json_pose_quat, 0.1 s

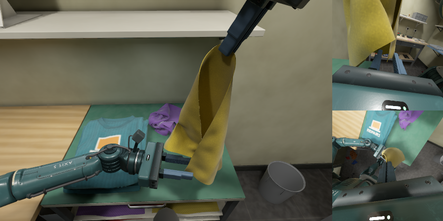R 379 -101 1307, 16 33 -93, 66 -74 -15, 2. L 344 -58 1004, -13 -99 -3, -99 13 0, 30. Base. Head 0 40. Camera 114 0 1394, 77 0 -64, 0 -100 0
{"right": {"position": [0.379, -0.101, 1.307], "rotation": [0.131, -0.923, -0.337, -0.132], "gripper": 0.002}, "left": {"position": [0.344, -0.058, 1.004], "rotation": [0.523, 0.475, -0.540, 0.457], "gripper": 0.030}, "base": [0.000, 0.000, 0.000], "head": [0.001, 0.698]}

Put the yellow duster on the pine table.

{"right": {"gripper": 0.000}, "left": {"gripper": 0.023}, "head": [0.000, 0.696]}
